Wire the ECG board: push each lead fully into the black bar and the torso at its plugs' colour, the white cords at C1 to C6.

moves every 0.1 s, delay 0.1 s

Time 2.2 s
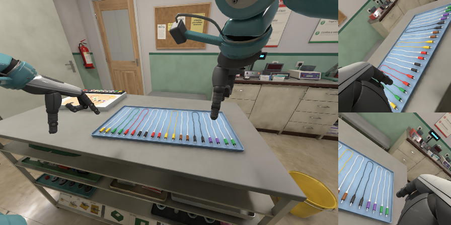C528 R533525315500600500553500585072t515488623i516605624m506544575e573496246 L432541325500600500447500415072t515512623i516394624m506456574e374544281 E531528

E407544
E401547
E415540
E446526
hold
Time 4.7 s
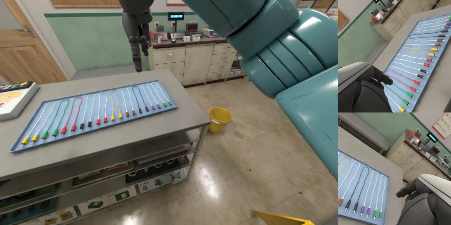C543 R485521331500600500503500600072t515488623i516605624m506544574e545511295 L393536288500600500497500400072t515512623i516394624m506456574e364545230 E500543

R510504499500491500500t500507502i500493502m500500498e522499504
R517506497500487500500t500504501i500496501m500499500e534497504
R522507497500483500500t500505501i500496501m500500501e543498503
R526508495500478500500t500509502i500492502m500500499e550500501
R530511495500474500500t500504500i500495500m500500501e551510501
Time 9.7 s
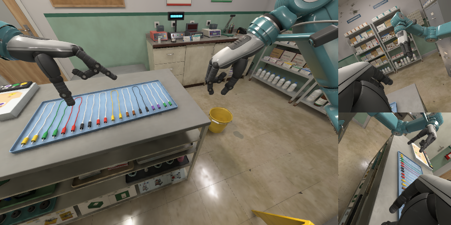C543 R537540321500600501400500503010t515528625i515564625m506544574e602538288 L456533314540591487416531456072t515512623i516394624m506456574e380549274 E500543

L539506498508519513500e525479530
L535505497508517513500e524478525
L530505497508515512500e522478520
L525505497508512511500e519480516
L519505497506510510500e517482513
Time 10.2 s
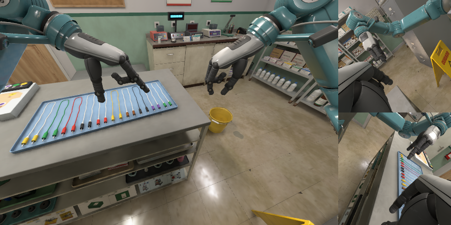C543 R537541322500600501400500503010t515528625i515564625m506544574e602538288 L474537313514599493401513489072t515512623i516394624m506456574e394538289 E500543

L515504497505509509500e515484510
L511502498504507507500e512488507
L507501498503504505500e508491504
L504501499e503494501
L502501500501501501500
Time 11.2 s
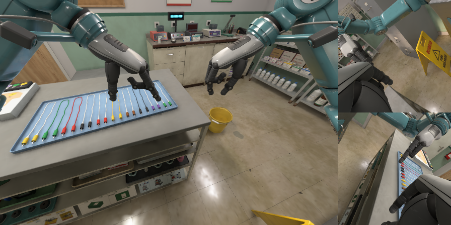C543 R537541322500600501400500503010t515528625i515564625m506544574e602538288 L480539312500600500400500503072t515512623i516394624m506456574e402530294 E500543

L519516500t500488501i500511501
R500500500500500500500 L524521500t500487500i500514500
L525520499500500499500t500488500i500513500
R500500500 L522517499t500488500i500513500
L516513500t500486500i500513500
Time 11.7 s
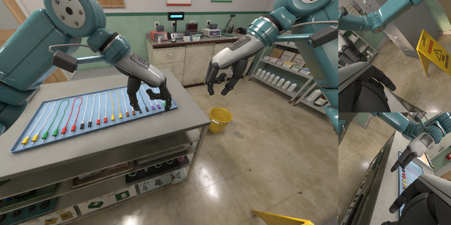C543 R538541322500600500400500503010t515528625i515564625m506544574e602538288 L491548312500600500400500503044t515495624i516414625m506456574e407534297 E500543

L510509500t500487500i500512500
L505505500t500489500i500512500
Lt500491500i500511500
Lt500492500i500510500
Lt500491500i499504500
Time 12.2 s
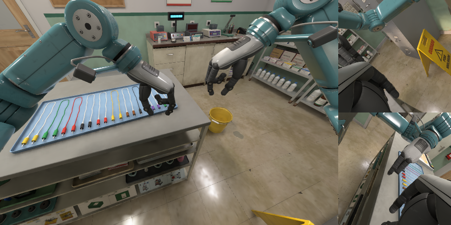C543 R538541322500600500400500503010t515528625i515564625m506544574e602538288 L495551312500600500400500503018t515477624i516432625m506456574e410536298 E500543

Lt500497500i500504500
Lt500496500i500502500
Lt500498499i500503499
Lt500498500i500501500 B501503503
Lt500497499i500503499 B505511511
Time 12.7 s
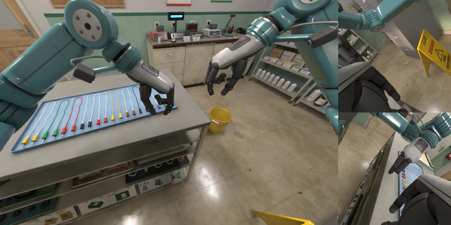C543 R538541322500600500400500503010t515528625i515564625m506544574e602538288 L495551312500600500400500503008t515470624i516438625m506456574e410536298 E500543

Lt500492498i501508498m500500498 B510523523
Lt500499500i500499500m500500501 B515535534
Lt500499500i500501500m500501500 B519544543
Lt500504501i499495501m500500501 B522551550
Li499497501 B523555554
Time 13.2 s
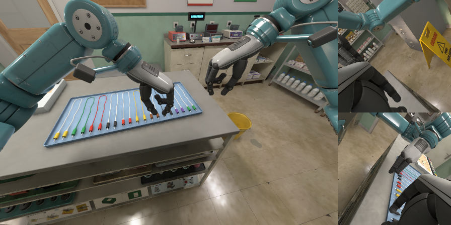C543 R538541322500600500400500503010t515528625i515564625m506544574e606538284 L495551312500600500400500503003t515467624i516440624m506457574e414536298 E500543

Lt500502501 B523556556
B522555554
B520551550
B518544543
B514534534
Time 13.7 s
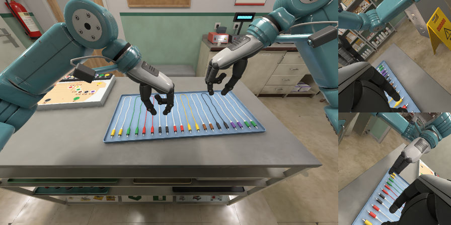C543 R538541322501600500400501503010t515528625i515564625m506544574e606538285 L495551312501600500400501503007t515469625i515437625m506456574e414536298 E500543

B510523524
B505511512
hold
hold
hold
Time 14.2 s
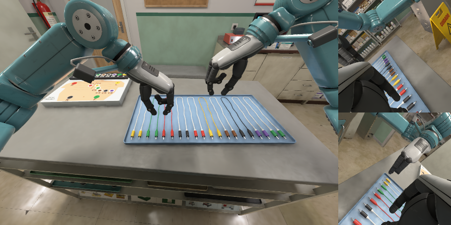C543 R538541322501600500400501503010t515528625i515564625m506544574e602538288 L495551312501600500400501503007t515469625i515437625m506456574e409536298 E500543

hold
hold
hold
L501501500
L503508504
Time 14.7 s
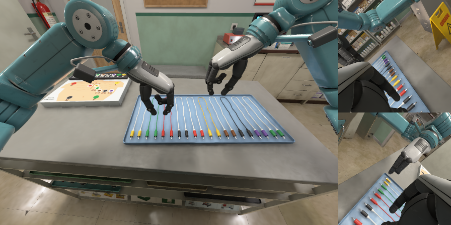C543 R538541322500600500400500503010t515528625i515564625m506544574e602538288 L495551312501600500400501503007t515469625i515437625m506456574e410536298 E500543

L507518508
L511529512
L514536515500499500500
L515538516
L514535515
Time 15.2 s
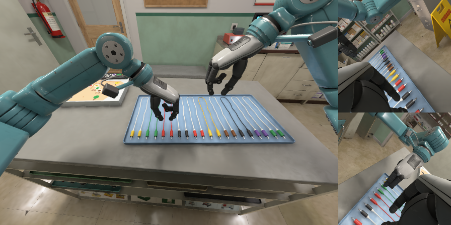C543 R538541322501600500400501503010t515528625i515564625m506544574e602538288 L499562316500600500400500502007t515469625i515437625m506456574e413542299 E500543

L510527511
L507518507500499500500
L503509504
hold
hold
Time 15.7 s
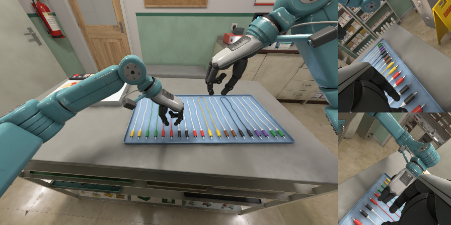C543 R538541322500600500400500503010t515528625i515564625m506544574e602538288 L504575321500600499400500501007t515469625i515437625m506456574e417548300 E500543

hold
L500506498
L501514496501501501500
L501519494
L500520494e495508497
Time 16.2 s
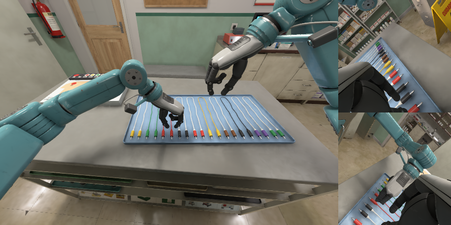C543 R538541322500600500400500503010t515528625i515564625m506544574e602538288 L504578320500600500400500502007t515469625i515437625m506456574e417550299 E500543

L500519495e495507497
L500516497
L500513499
L500510499
L500507500
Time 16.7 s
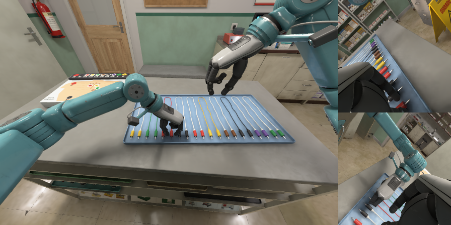C543 R538541322500600500400500503010t515528625i515564625m506544574e602538288 L504587318499600500400499502007t515469625i515437625m506456574e415554298 E500543

L500504500
hold
hold
hold
Lt500496500i500503500
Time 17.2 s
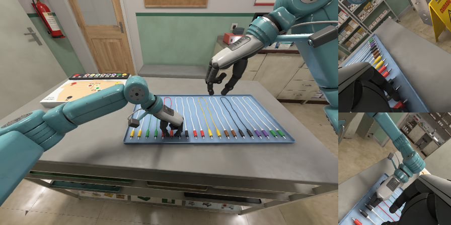C543 R538541322500600500400500503010t515528625i515564625m506544574e602538288 L504588318500600500400500502007t515469625i515438625m506456574e415555298 E500543

Lt500494500i501505500
Lt500494500
Lt500494500i501506500
Lt500498499i500503499
L499502500500500500500t500494498i501506498m500500499
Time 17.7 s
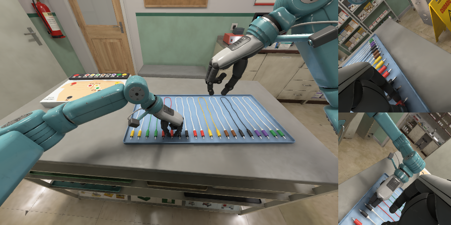C543 R538541322500600500400500503010t515528625i515564625m506544574e602538288 L505588318500600500400500502001t515464625i516441626m506456574e415555298 E500543

Lt501491496i502510496m500500497
Lt501489496i502511496
Lm500500497
Lm500500497
Lm500500497
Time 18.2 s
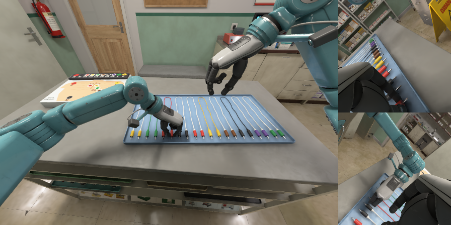C543 R538541322500600500400500503010t515528625i515564625m506544574e602538288 L504588318500600501400500502000t515463624i516442625m506456571e415555298 E500543

Lm500500497
hold
Lm500500497
L500499500
L500495500
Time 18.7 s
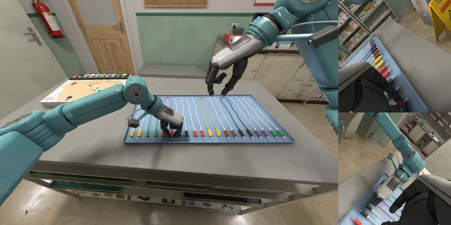C543 R538541322500600500400500503010t515528625i515564625m506544574e602538288 L504588318500600501400500502000t515463624i516442625m506456567e415555298 E500543

L500488500m500500497
L500480500
L500473502503500500500
L500468505509500500500
R496499502 L499467508516500500500
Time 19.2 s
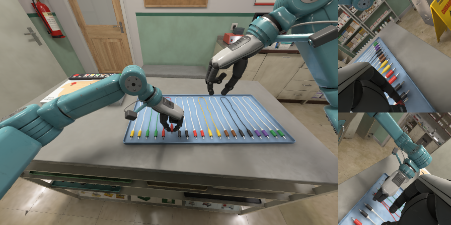C543 R538541321500600500400500503010t515528625i515564625m506544574e602538288 L504580319500600502400500502000t515463624i516442625m507456563e415551299 E500543

R489498506 L498470511522500500500
R479497511501500500500 L498474514526500500500
R470496516 L497476515528500500500
R465495518501500500500 L497476515529500500500e491486497
R464494519 L498477515529500501500
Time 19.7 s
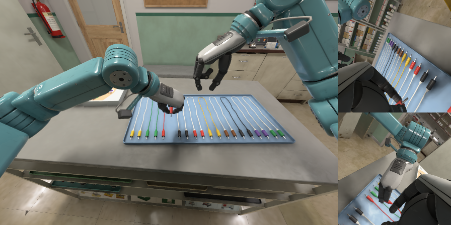C543 R528539327500600500400500503010t515528625i515564625m506544574e595536292 L504563327501589546400500502000t515463624i516442625m507456563e412542299 E500543

R464494519502500500500 L498479514527501501500
R464494519 L499481513524501500500
R466494518502500501500 L498484511521500500500
R469495516 L499487509517500500500
R475496513 L499490507513500500500
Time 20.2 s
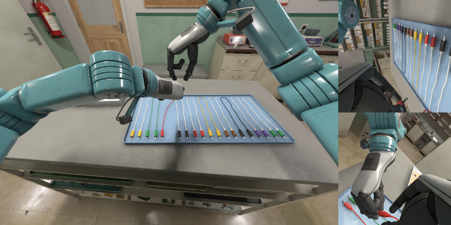C543 R511536337500600502400500502010t515528625i515564625m506544574e577529299 L503553335502562578400500502000t515463624i516442625m507456563e409539298 E500543

R482497510 L499493505509500500500
R490498506501501500500 L500496503505500500500
R496500502
R499500500501500500500
R500500500
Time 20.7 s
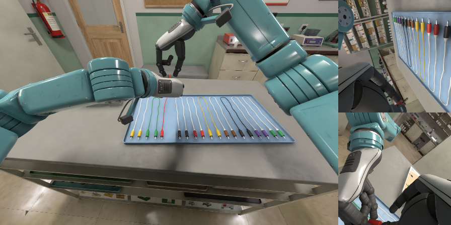C543 R503535341500600503400500503010t515528625i515564625m506544574e568525300 L503549338502550586400499502000t515463624i516442625m507456563e408540298 E500543

hold
L500500500
hold
hold
hold
